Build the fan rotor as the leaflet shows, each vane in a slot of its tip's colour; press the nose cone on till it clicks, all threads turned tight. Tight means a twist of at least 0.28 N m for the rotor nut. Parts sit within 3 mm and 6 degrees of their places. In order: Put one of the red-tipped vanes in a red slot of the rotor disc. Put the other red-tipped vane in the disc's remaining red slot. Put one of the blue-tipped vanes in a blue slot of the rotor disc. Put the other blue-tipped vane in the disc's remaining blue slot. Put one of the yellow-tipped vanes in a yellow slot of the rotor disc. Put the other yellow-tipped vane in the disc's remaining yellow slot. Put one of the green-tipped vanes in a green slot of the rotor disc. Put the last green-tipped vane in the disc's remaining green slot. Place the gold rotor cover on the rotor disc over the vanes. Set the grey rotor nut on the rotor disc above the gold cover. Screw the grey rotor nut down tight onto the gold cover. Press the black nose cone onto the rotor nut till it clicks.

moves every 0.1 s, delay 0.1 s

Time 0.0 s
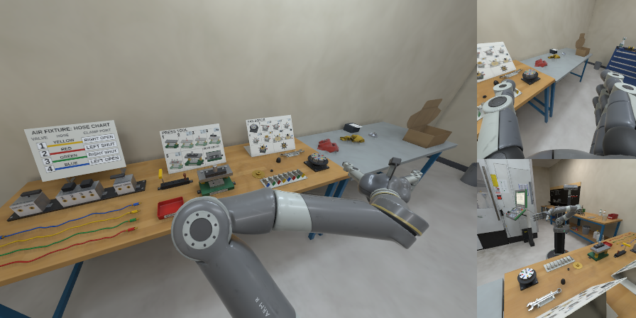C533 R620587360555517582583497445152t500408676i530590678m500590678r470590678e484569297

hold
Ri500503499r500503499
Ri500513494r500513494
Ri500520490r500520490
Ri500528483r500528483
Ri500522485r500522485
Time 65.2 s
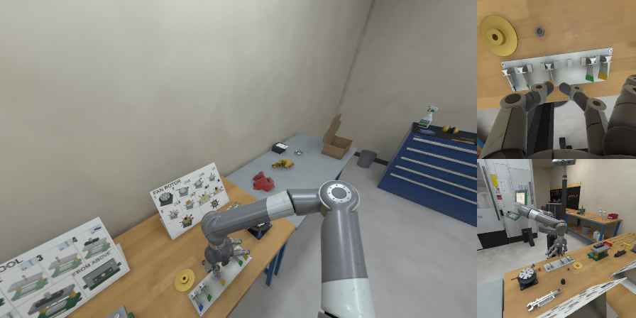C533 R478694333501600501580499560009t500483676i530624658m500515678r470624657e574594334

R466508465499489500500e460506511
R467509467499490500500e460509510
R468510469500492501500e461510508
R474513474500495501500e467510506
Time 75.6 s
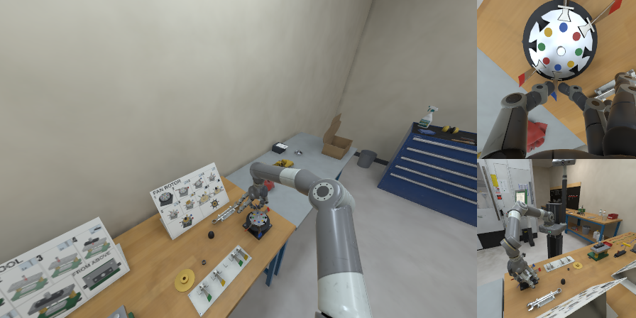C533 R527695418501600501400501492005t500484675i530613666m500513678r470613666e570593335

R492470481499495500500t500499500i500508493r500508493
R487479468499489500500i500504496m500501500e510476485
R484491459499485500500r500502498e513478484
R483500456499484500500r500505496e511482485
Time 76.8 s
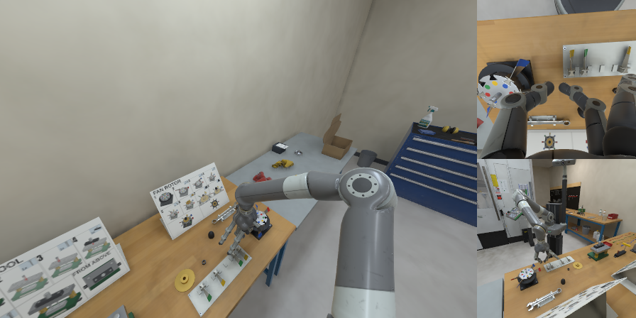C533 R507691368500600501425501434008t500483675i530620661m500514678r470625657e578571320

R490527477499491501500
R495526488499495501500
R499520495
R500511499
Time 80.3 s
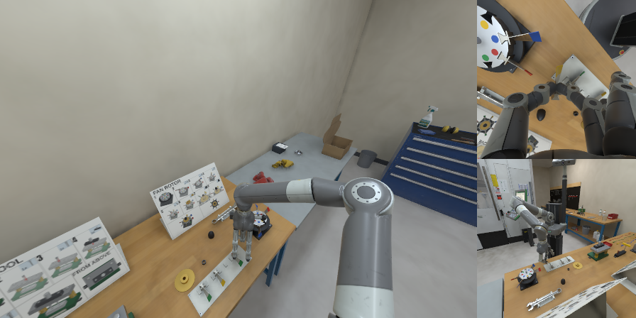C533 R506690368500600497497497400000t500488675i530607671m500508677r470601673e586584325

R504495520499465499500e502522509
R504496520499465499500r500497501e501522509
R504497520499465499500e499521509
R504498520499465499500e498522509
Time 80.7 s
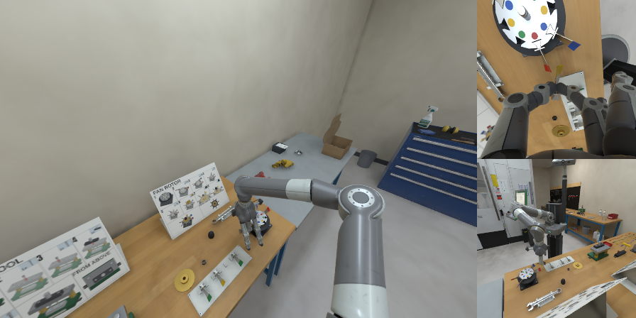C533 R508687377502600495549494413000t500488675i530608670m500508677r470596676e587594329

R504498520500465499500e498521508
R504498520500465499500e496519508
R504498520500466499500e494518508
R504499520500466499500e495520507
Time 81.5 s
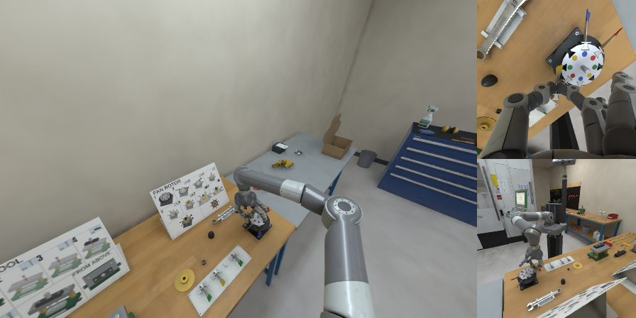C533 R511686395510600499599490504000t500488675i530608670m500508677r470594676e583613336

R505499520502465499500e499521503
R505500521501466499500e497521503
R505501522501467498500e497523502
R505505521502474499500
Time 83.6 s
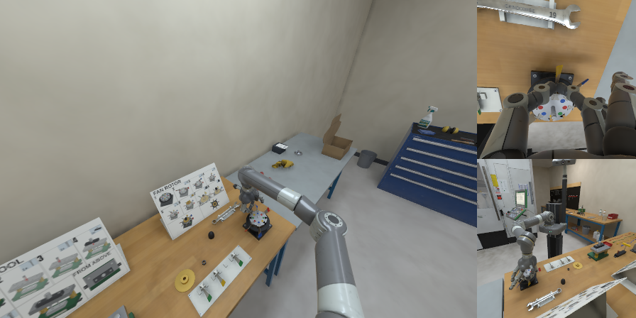C533 R516694412508599508565489576000t500488675i530608670m500508677r470594676e580634338

R500505500
R500506500
R500505500
R500505500
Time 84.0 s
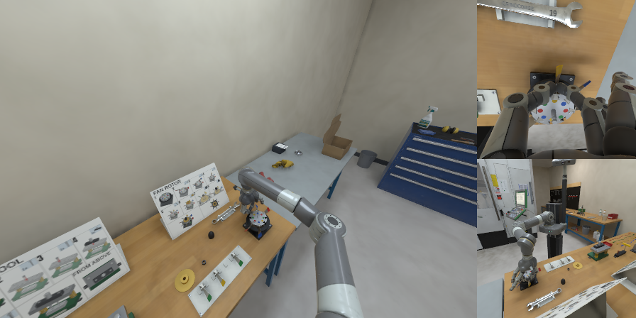C533 R516697412508599508565489576000t500488675i530608670m500508677r470594676e580635338

R500504500
hold
hold
hold
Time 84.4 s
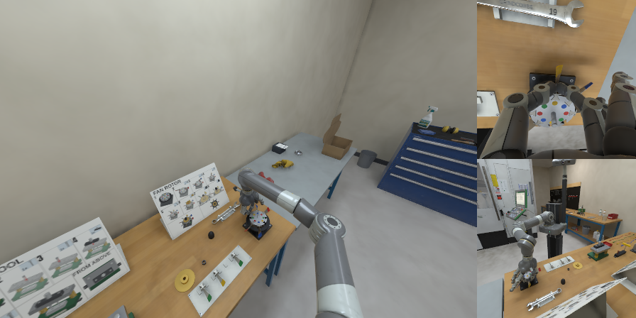C533 R516698412508599508565489576000t500488675i530608670m500508677r470594676e580636338

Rt500508497m500488495
Rt500499500m500499500
R500500499t500498500m500501500
Rt500497500m500503500
hold
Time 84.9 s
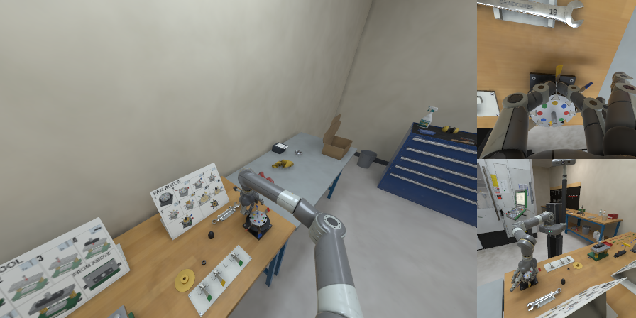C533 R516698412508599508565489575000t500486675i530608670m500510678r470594676e580636338

hold
R500500500
Rt500499500i500508494m500503500r500514493
R500496500r500520489
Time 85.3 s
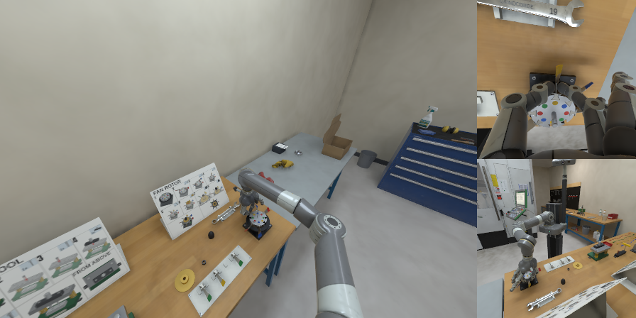C533 R516698412508599508565489575003t500485675i530608670m500512677r470594676e580636338

R500491500t500498501i500509493m500503501r500522486
R499481497i500510492r500516489
R496471492i500508493r500512491e504482499
R491470482i500506495r500507494e506481498
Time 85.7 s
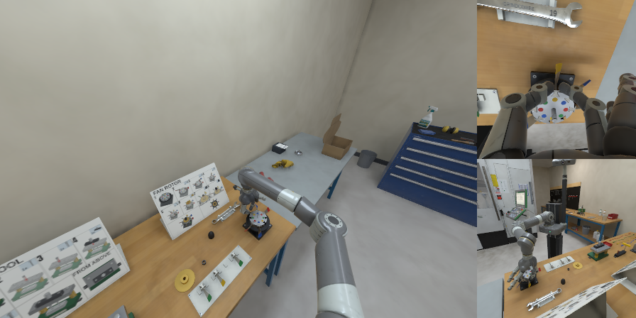C533 R516696412508599508565489575007t500484675i530617664m500514678r470614665e581633338

R485480469499500501500i500502498r500504497
R481491460498500501500i500504496e509487496
R480499456498501501500i500503498e507494497
R479505456497501501500i500503497e506497497
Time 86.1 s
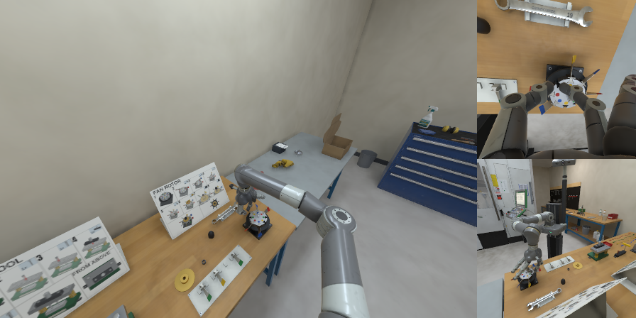C533 R509684399507599508565489576009t500483676i530622659m500515678r470625657e584625336

R479508456497500502500i500502498e504497498
R479508456497500502500e502498499
R479507456e500498500
R478508456497500501500e498498501
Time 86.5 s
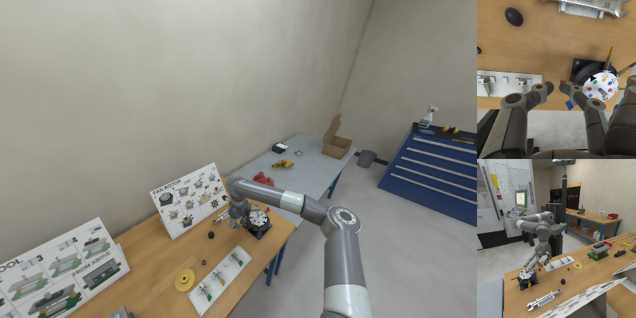C533 R500687380505600506566492575009t500483676i530625657m500515678r470625657e587624335

R478508456497500502500e495497502
R479507456498501502500e496500502
R479507456498501502500e494500503
R479508456e489501505
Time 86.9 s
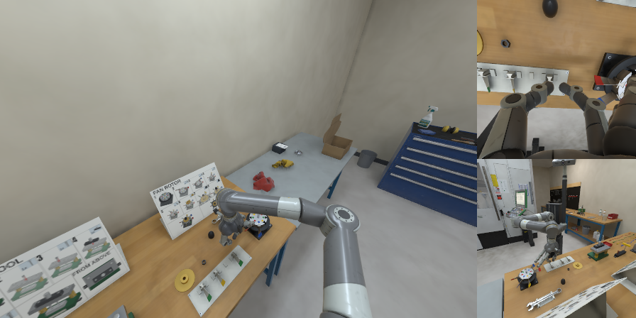C533 R491690360503600504566495575009t500483676i530625657m500515678r470625657e585623336

R479509457497500501500e488501505
R480512459497500502500e487504506
R482516462e485509506
R486519471
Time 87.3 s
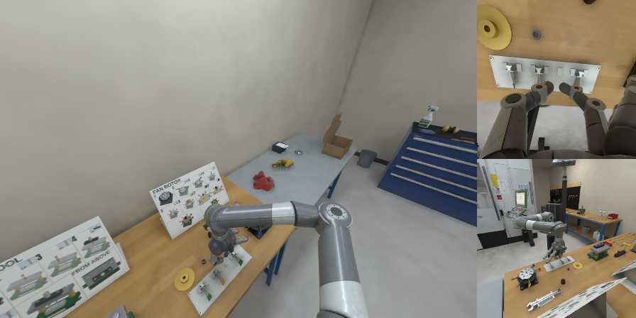C533 R482694341501600501567499574009t500483676i530625657m500515678r470625657e580623338

R492523483
R497518494
R500510498
R500504499
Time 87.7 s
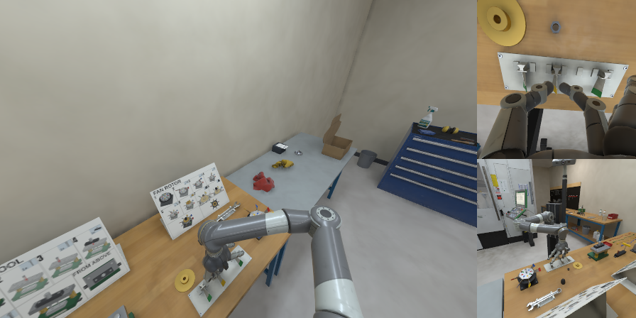C533 R477704332501600500567499574009t500483676i530625657m500515678r470625657e575628340

R500501500
hold
hold
R500500500
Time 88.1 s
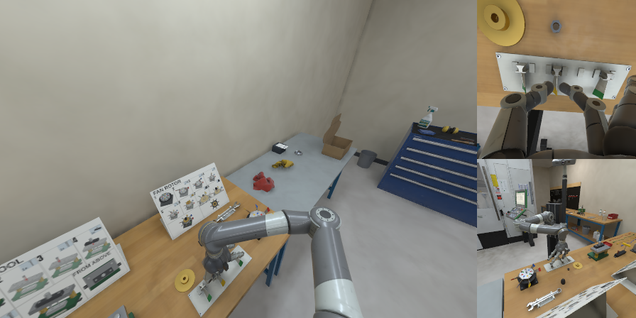C533 R477705332500600500567500574009t500483676i530625657m500515678r470625657e575629340

R500503500e501507500
R500507500
R500510501
R500513501
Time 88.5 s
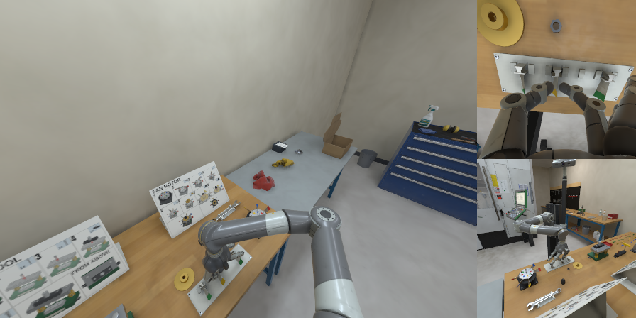C533 R477704332500600500567500575009t500483676i530625657m500515678r470625657e576629340

R500513500
R500507500
R500503500500500501500
hold
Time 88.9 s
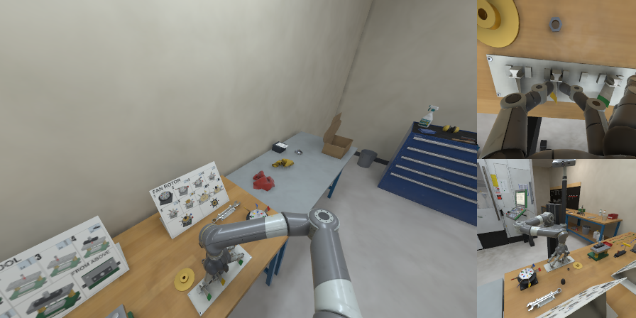C533 R477709333500600500567500575009t500483676i530625657m500515678r470625657e575632340

hold
hold
Rt500505500m500494500
hold
Rt500505500m500494500
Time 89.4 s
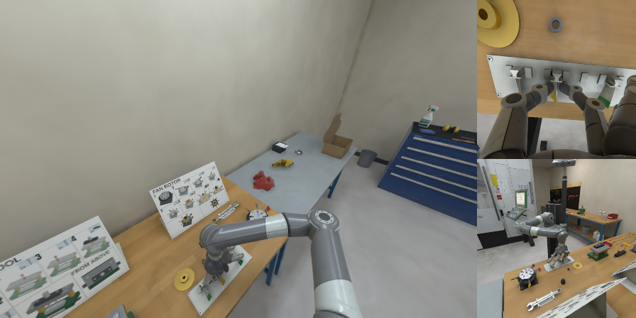C533 R477709333500600500567500575005t500484676i530625657m500513679r470625657e576633339

Rt500505500m500495500
Rt500504498i500499501m500493497r500499501
R500498499t500509495i500494505m500484491r500496504
R500494499t500515492i500493506m500475486r500493506
R500488500t500516492i500493506m500475486r500491507
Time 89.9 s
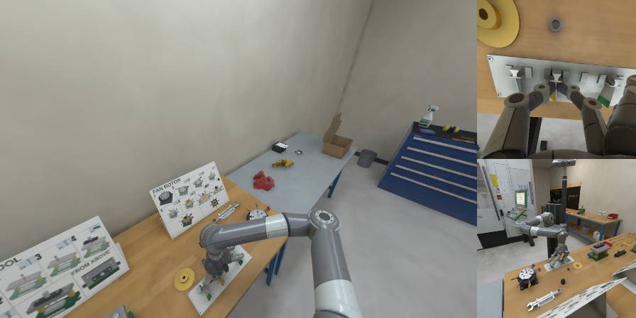C533 R477708332500600500567500575000t500487676i530623658m500509678r470624658e576632339

R504479504t500516492i500492506m500475487r500490507e504485499
R510469509i500492506r500493505
R520468517i500492506e519481492
R529476525i500492505r500501499e527491488
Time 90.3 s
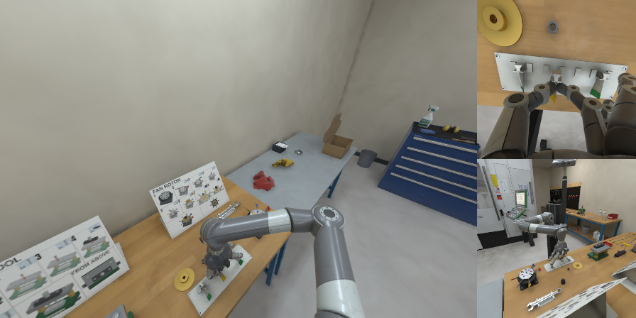C533 R479699334499600500567500574000t500488675i530614666m500509678r470607671e579625339

R535485531499499500500i500492505e531496485
R538490533e533501483
R538491533i500494503r500504497e528503484
R537493533e525504485
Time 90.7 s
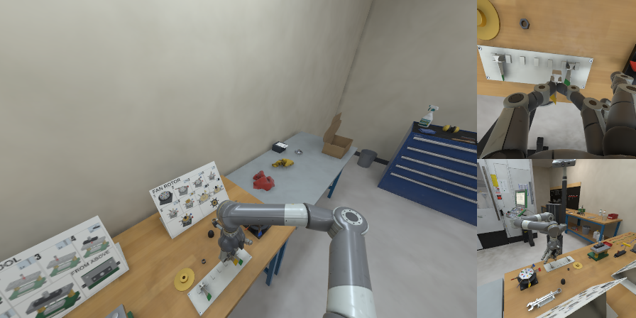C533 R494690347499600499566501575000t500488675i530605672m500509678r470603673e592622332

R537493534i500495502r500505497e523502485
R538494533500499500500i500495502e520505486
R538493533e518504487
R537493533i500496502e515503489
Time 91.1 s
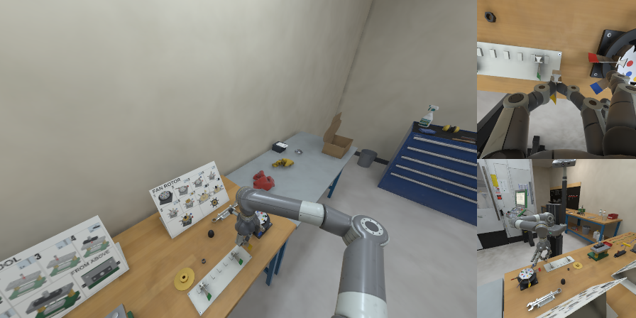C533 R511688362499600499565502576000t500488675i530598675m500509678r470605672e603626325

R537494533e512504491
R537493533e511502491
R537494532e508503493
R536496531501499500500e506504495
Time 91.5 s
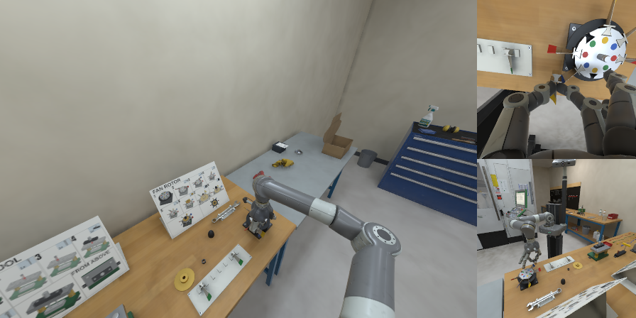C533 R527685377498600499565502576000t500488675i530595676m500509678r470608671e608627321

R529502526e503508497
R520508518e501510499
R511510509e500510499
R503508503
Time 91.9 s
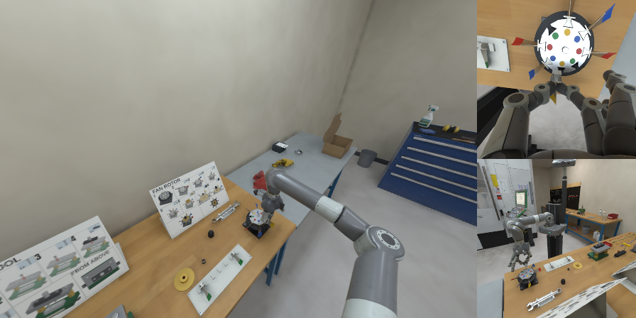C533 R540685388498600499564502577000t500488675i530594677m500509678r470608670e610630319

R500504501
hold
hold
hold
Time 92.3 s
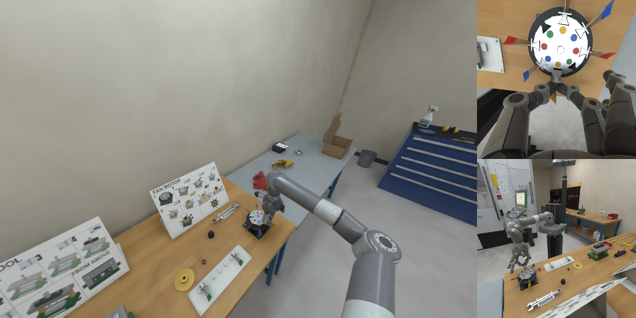C533 R541689389498600499564502577000t500488675i530594677m500509678r470608671e610634319

hold
R500501500500501499500
R499503500
R499504500
R500505500
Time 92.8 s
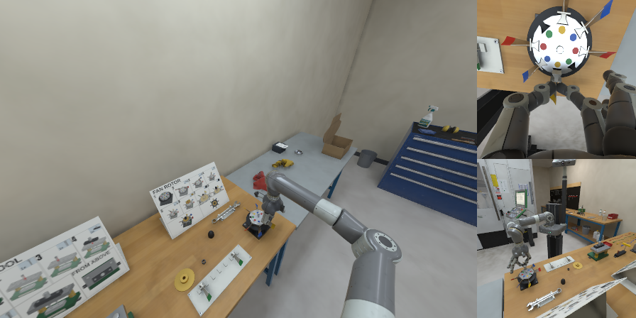C533 R541690389499600500565501576000t500488675i530594677m500509678r470608671e610633319

R500505500
R500505500
R500506500
R500506500
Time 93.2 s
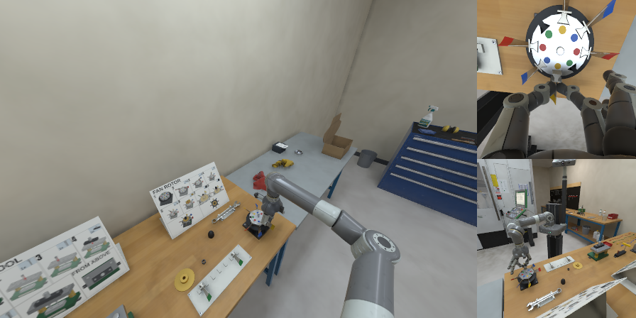C533 R541692389499600500565501576000t500488675i530594677m500509678r470608671e610635319

R500505500
R500505500
R500505500
R500505500e499508500
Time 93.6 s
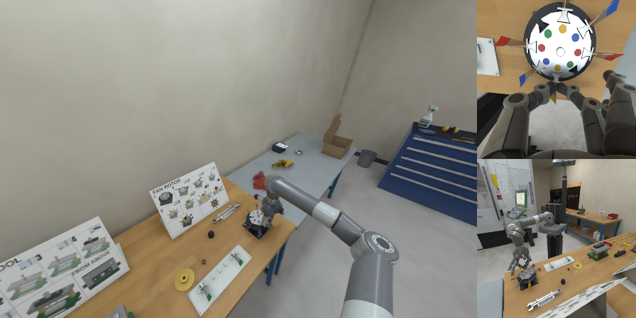C533 R541695389499600500565501576000t500488675i530594677m500509678r470608671e610636319

R500505500
R500504500
hold
hold
